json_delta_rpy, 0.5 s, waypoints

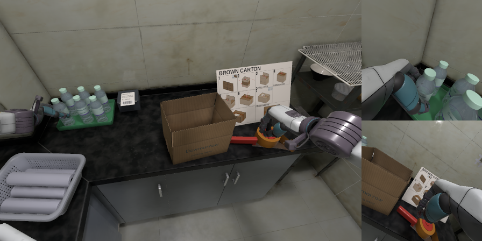R 666 -121 208, 24 13 -96, 83 48 27, 0, tips 21 52 153, 31 66 155, 6 65 154. L 552 829 90, 67 -12 -73, -16 -99 1, 52, tips 21 -18 153, 30 -91 155, 6 -90 155. Base. Head 20 46. Camera 156 28 702, 65 24 -72, 35 -94 0

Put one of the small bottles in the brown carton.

{"right": {"position": {"x": 0.0, "y": 0.0, "z": -0.1}, "thumb": {"thumb_x": 1.0, "thumb_y": 2.6, "thumb_z": -0.7}, "index": {"index_x": -1.0, "index_y": -2.9, "index_z": -0.9}, "middle": {"middle_x": 0.0, "middle_y": 0.1, "middle_z": 0.0}}, "left": {"position": {"x": 0.1, "y": -0.3, "z": -0.1}, "grip": 0.28, "thumb": {"thumb_x": 1.2, "thumb_y": -18.1, "thumb_z": -2.1}, "index": {"index_x": 0.2, "index_y": 10.0, "index_z": -1.9}, "middle": {"middle_x": 0.0, "middle_y": 5.3, "middle_z": -1.3}}, "base": {"forward": 0.1, "left": 0.1, "turn_left": 0.0}}
